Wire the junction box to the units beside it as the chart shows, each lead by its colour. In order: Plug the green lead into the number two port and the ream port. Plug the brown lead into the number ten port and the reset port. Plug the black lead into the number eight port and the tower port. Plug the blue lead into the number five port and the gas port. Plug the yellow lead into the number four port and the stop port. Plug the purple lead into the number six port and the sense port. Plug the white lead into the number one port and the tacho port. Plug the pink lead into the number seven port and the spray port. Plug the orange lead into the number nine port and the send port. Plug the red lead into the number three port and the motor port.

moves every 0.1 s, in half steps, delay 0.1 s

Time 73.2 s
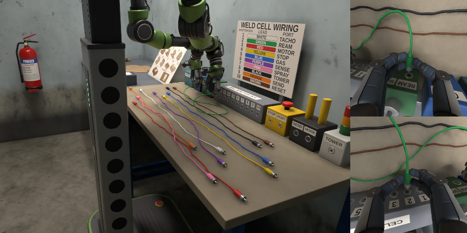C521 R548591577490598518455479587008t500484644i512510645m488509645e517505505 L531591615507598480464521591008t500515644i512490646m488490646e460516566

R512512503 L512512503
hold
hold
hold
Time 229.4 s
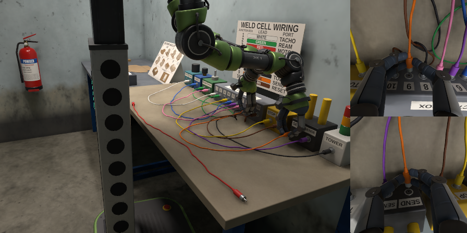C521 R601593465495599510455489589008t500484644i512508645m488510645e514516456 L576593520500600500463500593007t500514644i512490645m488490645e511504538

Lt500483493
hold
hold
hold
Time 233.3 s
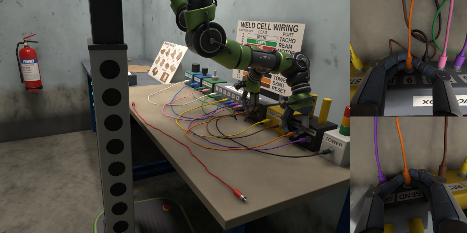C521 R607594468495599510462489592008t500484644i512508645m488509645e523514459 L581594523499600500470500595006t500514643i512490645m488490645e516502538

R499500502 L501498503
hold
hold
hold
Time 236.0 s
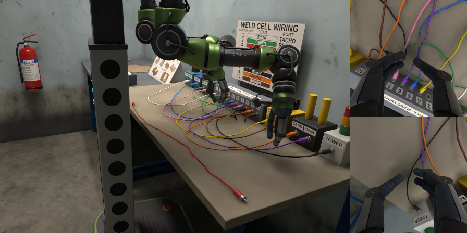C521 R578586435501600508517492598021t500481646i512519647m488518647e495516454 L547585534517597484432524569018t500518645i512483647m488483647e469516559

R415502400495550503500 L386502540500454500500
R415502400495550503500 L386502540501454503500
R415502400495550503500 L388502541501454503500
R413502400495550503500 L388502541502454507500
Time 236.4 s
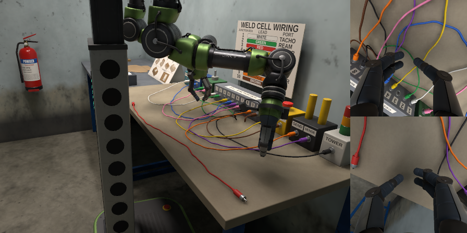C521 R564586419502600506544494590021t500481646i512519647m488519647e490515458 L529586540521597488416524549020t500519645i512482647m488482647e451514565

R413502400495548503500 L390502540503454509500
R415502400495548503500 L391502538503454511500
R416502398496550505500 L393502538502454513500
R416502398496550505500 L393502538501454515500
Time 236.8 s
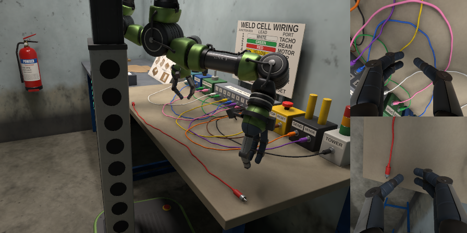C521 R550586402503600503567496574021t500481646i512519647m488519647e491515462 L511586547520598495406520526020t500519645i512482647m488482647e436510569

R416502398496550505500 L394502539503456516500
R416504398496550505500 L394504539501456517500t500501500i500499500m500499500
R418506399497550503500 L394506539501456517500
R422508405497546503500 L402510535499460516500
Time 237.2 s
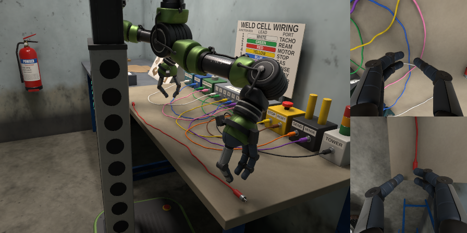C521 R537587386501600502585498553021t500481646i512519647m488519647e498516461 L494587554512599500401512501020t500519645i512482647m488482647e423504566

R431512416497540503500 L414512531499466516500
R444512433499532504500 L431512524499474515500
R461510451499524502500 L450510517499480510500
R476506471499514502500 L468508513500488506500
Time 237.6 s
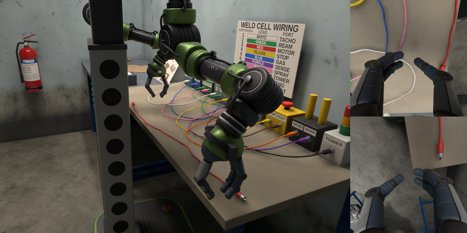C521 R525589372501600501595499531021t500481646i512519647m488519647e504516453 L479588559503600500402503481022t500520645i512481647m488481647e416499552

hold
hold
R498500499
hold
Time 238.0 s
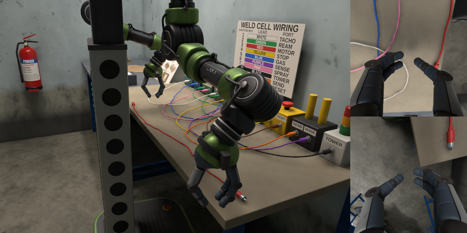C521 R522590368500600501597500525021t500481646i512519647m488519647e505516450 L475589560500600500403500476022t500520645i512481647m488481647e416498545

hold
L500500500
hold
R502500501
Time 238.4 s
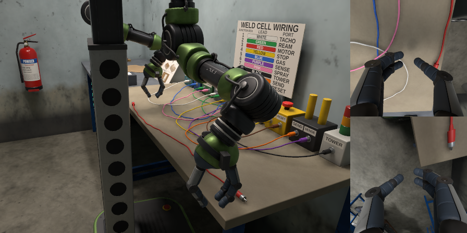C521 R522590368500600500597500525021t500481646i512519647m488519647e505516450 L475589560500600500403500476022t500520645i512481647m488481647e416498545

R504500501
hold
hold
hold
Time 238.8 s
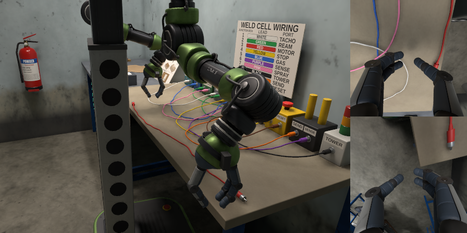C521 R522590368500600500597500525021t500481646i512519647m488519647e505516450 L475589560500600500403500476022t500520645i512481647m488481647e416498545

B500500501
B498503511
B496509528
B493514544
B491516555
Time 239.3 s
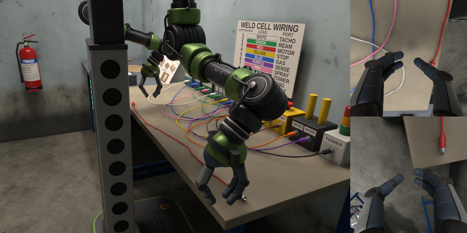C521 R529590373500600501595500531021t500481646i512519647m488519647e506516452 L470589562500600501405500470022t500520645i512481647m488481647e413498545

B490517558
B492516552
B494512540
B497506522
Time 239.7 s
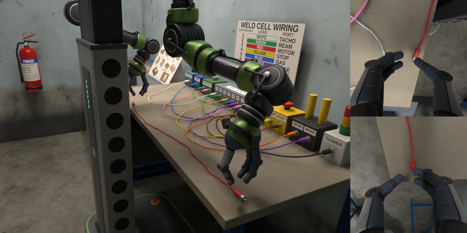C521 R541589391500600500589500546021t500481646i512519647m488519647e507516465 L453590568500600500411500455022t500520645i512481647m488481647e400498540

hold
hold
hold
hold
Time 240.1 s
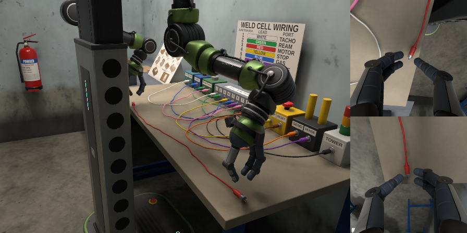C521 R544590393500600500588500548021t500481646i512519647m488519647e507516468 L452589567500600501412500453022t500520645i512481647m488481647e398498539

hold
R496498502 L496502502
R496510502 L496512502
R494522501 L496524502
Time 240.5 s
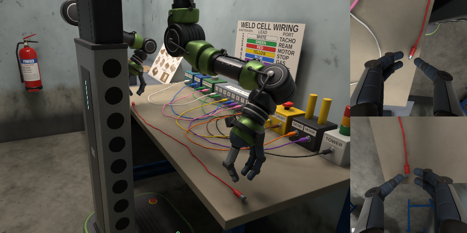C521 R543590393500600500588500548021t500481646i512519647m488519647e508516467 L451590568500600500412500453022t500520645i512481647m488481647e398498539

R493530503 L496534502
R493530503 L496536502
R494522501498500499500 L496528502
L496516502498500499500
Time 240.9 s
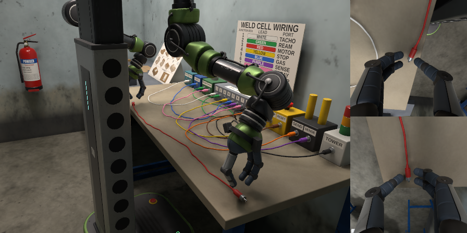C521 R543595393500600500588500548021t500481646i512519647m488519647e508516467 L451595568500600501412500453022t500520645i512481647m488481647e400499539

R497504501
hold
hold
L500500500
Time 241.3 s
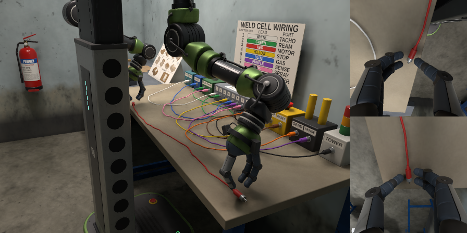C521 R542596393500600500588500548021t500481646i512519647m488519647e507516467 L451596568501600500412500453022t500520645i512481647m488481647e401500537

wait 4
L502500501
L503502499
hold
hold
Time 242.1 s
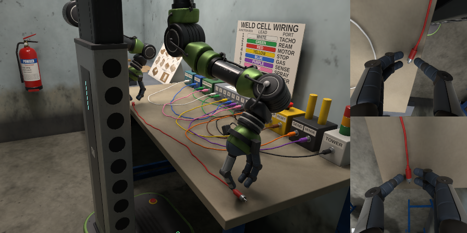C521 R542596393500600500588500548021t500481646i512519647m488519647e507516467 L451596568501600500412500453022t500520645i512481647m488481647e401500538

hold
R499502502 L499502502500504500500
R500506500 L498502499500508500500
R501514498 L498506496500516500500
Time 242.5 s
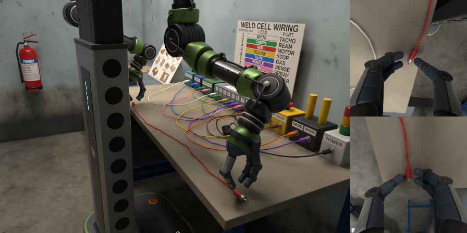C521 R542596393500600500588500548021t500481646i512519647m488519647e507516467 L451596568500600500411500454022t500520645i512481647m488481647e401500539

R501520498 L495510492500524500500
R501524498 L495514490500532500500
R501526498 L493516489500536500500
R501524498 L494520491500532500500
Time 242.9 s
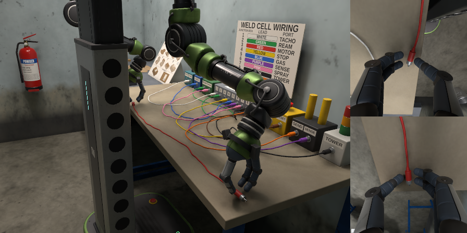C521 R543599392500600500588500548021t500481646i512519647m488519647e508516466 L450598566500600500406500467022t500520645i512481647m488481647e397500545

R500524500 L495526492500524500500
R499520502 L498528496
R500514500 L498528496
Rt500499500
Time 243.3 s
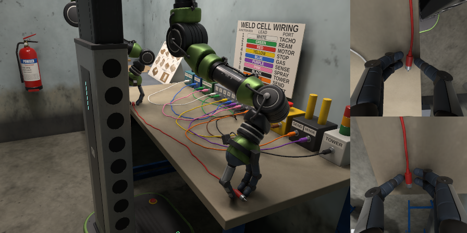C521 R543602392500600500588500548021t500481645i512519646m488518646e509516465 L450602565500600500402500479022t500520645i512481647m488481647e395500555

Rt500504500i500496500m500496500 L498514499t500496500i500504500m500504500
Li500505500m500505500
Rm500495500
Rt500504500i500496500m500495500 Lt500496500i500505500m500505500
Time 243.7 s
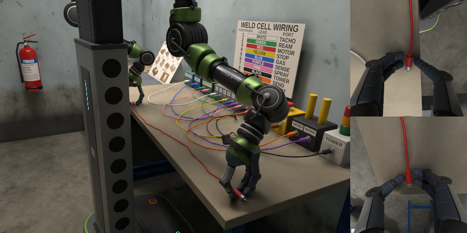C521 R542602392500600499588500548017t500482645i512516646m488516646e509516465 L450602565500600500402500479018t500519645i512484646m488483646e395500555

Rt500504500i500496500m500495500 Lt500496500i500505500m500505500
Rt500504500i500496500m500495500
Rt500502500i500496500m500500501 L503514499i500505500m500505500
Rt500501500i500501500m500499500 Lt500496500m500504500
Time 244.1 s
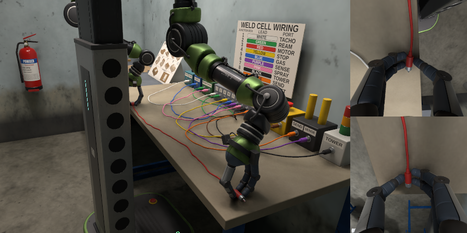C521 R542602392500600499588500548012t500484645i512513646m488513647e509516465 L449602565500600500402500479013t500518645i512488646m488487646e395500555

Rt500511496i500492497m500491497 Lt500501500i500505500m500504500
Rt500522489i500484493m500483492 Li500501500m500501500
Rt500530483i500478489m500477488 Lt500488496i500508497m500508497
Rt500528484m500478489 Lt500476490i500516493m500515493
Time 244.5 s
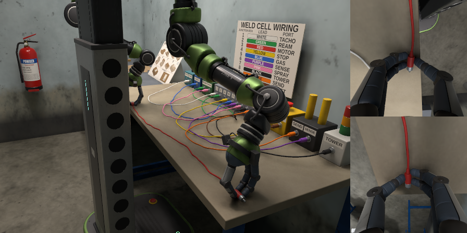C521 R543602392500600499588500548008t500486644i512512645m488511646e509516465 L450602565500600500402500479012t500520645i512490646m488490646e396501555

Rt500527485 L500512500t500469484i500522489m500521489
R501496503 L500504500i500521489
R501480506 L500496500
R504450512 L502476501t500473486
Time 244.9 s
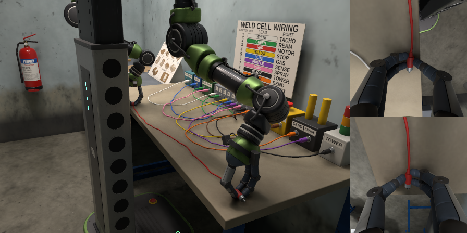C521 R543602392500600500588500548007t500487644i512511645m488511645e509516465 L450602565500600500402500479008t500516643i512491645m488491645e396501555

R508422524500496500500t500521490i500483493m500482492 L505456503
R508424559500486500500t500518492i500486494m500485494 L510436514500504500500
R508444592500478500500t500521490i500483493m500482492 L516430527500510500500
R506468622502470501500t500524488i500481491m500480490 L527444548499518497500
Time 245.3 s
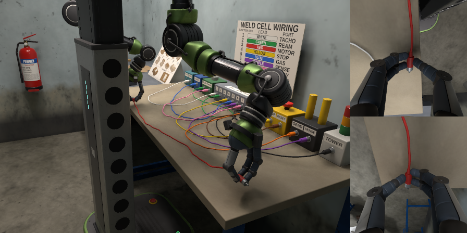C521 R544592398500600499586500551008t500487644i512512645m488511646e506517470 L451595566500600500402500480008t500516644i512491645m488491645e394499554

R508484635502466501500t500526486i500478490m500478489 L537464566501526498500
R509492640501466498500 L543480579500532500500
R512496642501466498500 L546490585501534503500
R514498643501466498500 L545494590501534503500
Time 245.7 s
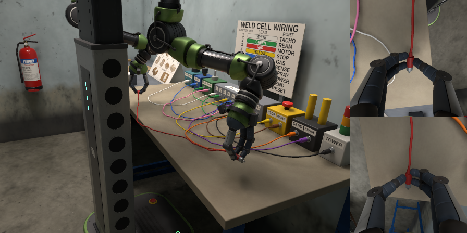C521 R546589419500600499575500566007t500487644i512511646m488511646e493515480 L457589576501600499400501495008t500516644i512491645m488491645e400501545

R517498643503466499500 L546496593502536501500
R521498640503466499500 L546496593502536501500
R523498640503468499500 L547496591502536501500
R523498640503468499500 L548496589502536501500
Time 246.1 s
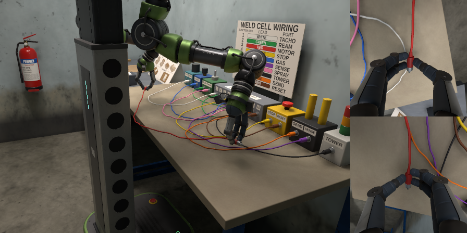C521 R549588442500600499562501579007t500487644i512511646m488511646e480513479 L464588591501600499401501514008t500516644i512491645m488491645e412507542

R522498639503468499500 L548496589502536501500
R512498640504466498500 L546496588502536501500
R500498639506464499500 L546496588503536499500t500475488i500519491m500519491
R486498640506462499500 L546496588503536499500t500478490i500517492m500517492
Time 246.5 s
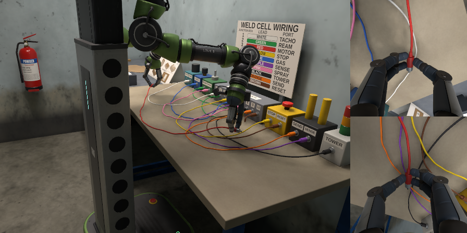C521 R552588464501600499546500589007t500487644i512511646m488511646e477512468 L472588605500600499406501534008t500516644i512491645m488491645e423511546

R476498641508460498500 L545496590503536499500t500481492i500515493m500514493
R476498641511460497500 L548496589502536501500t500480491i500516492m500515493
R480496641513460499500 L548494589502536501500t500478490i500517492m500517492
R487496641514462500500 L548494589503536499500t500477489i500518491m500518491
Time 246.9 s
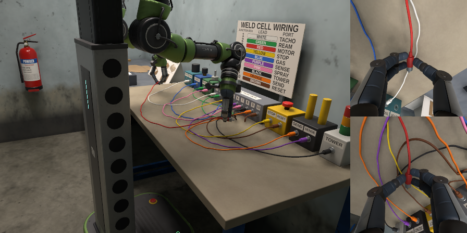C521 R549587487502600503526497597007t500487644i512511646m488511646e481512457 L480587620500600499415500552008t500516644i512491646m488491645e433514552

R491496643517462499500 L546494588501536498500t500475488i500520490m500519491
R493498642514462500500 L546496588501536498500t500474487i500521489m500520490
R495498643513462501500 L546496588500534500500t500473486i500522489m500521489
R498496645509462501500i500478488m500477488 L546496588502536501500
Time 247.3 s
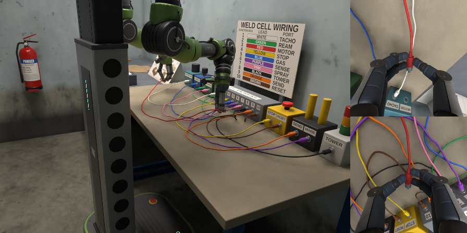C521 R548587509501599510505490599007t500487644i512511646m488511646e491514456 L488587634500600499427501568008t500516644i512491646m488491645e441516559

R499496644506462501500 L546494588503536499500
R501494645503464502500 L546494588503536499500
R501494642500464500500 L546494588501536498500
R501494642494464499500 L545494587501534498500
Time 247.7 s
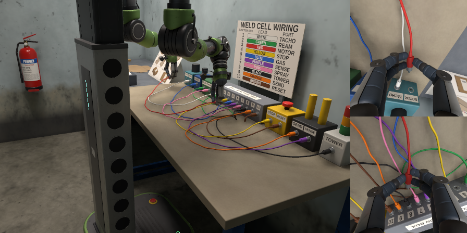C521 R548586533498599512484487598007t500487644i512511645m488511646e502516467 L495586649500600499442500582007t500516644i512491646m488491645e450516568

R501494642490464496500 L543496581501534498500
R502496640486464496500 L542504572503528499500
R503500634487466494500 L543516560501522498500
R514516613489472495500 L541528544501514498500
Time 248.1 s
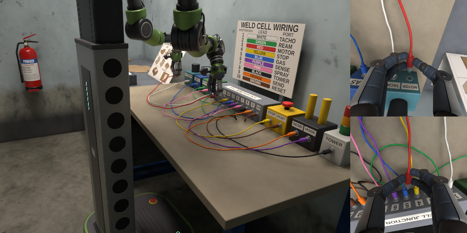C521 R548586556498600506465494593007t500487644i512511645m488511646e511515487 L503587662500600499458501591007t500516644i512491646m488491645e457515578

R524532586492480495500 L535536531500510500500
R526538552 L525532516
R522534528497496498500 L519522507
R515522510 L511512502t500476488i500521489m500519490
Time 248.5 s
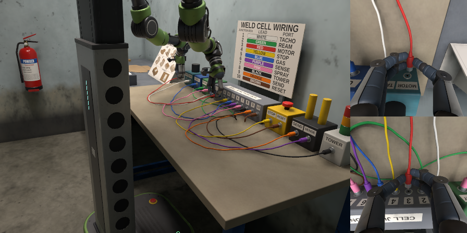C521 R552591570500600500455500589007t500487644i512511645m488511646e517509506 L508592667500600499463501593007t500516644i512491646m488491645e463513585

Rt500525487 Lt500481492i500516492m500515493
R503504499t500523489i500480490m500479490 Lt500482492
Rt500517492i500484492m500483492
Rt500517493i500485493m500484493
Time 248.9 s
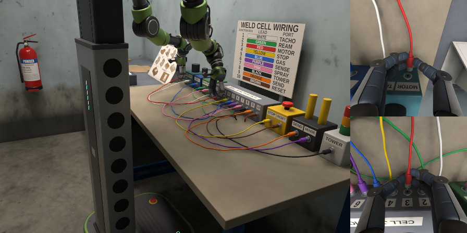C521 R553593571500600500455500589007t500487644i512511645m488510646e518507510 L509594668500600499463501593008t500516644i512491646m488491645e464512587

hold
hold
hold
R498498496
R497498493 L499496494
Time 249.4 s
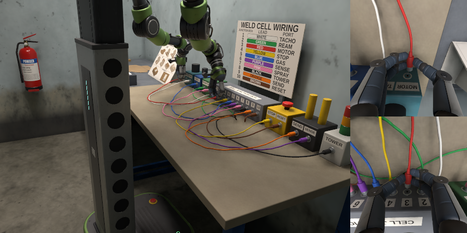C521 R553593571500600500455500589007t500486644i512511646m488510646e518507510 L509594668500600499463501593008t500516644i512491646m488491645e464512587

hold
R499498494 L499496494
hold
hold
R503500495500494500500 L508500498
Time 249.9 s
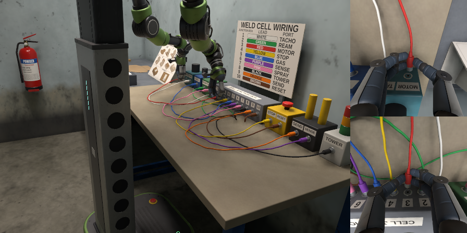C521 R553593570500600500455500589007t500486644i512511646m488510646e518507510 L509593667500600499463501593008t500516644i512491646m488491645e464512586

R508502495500490500500 L515500498
R511504497500486500500 L514500500
R513504499500488500500 L510500499
R512502500500490500500 L507498500
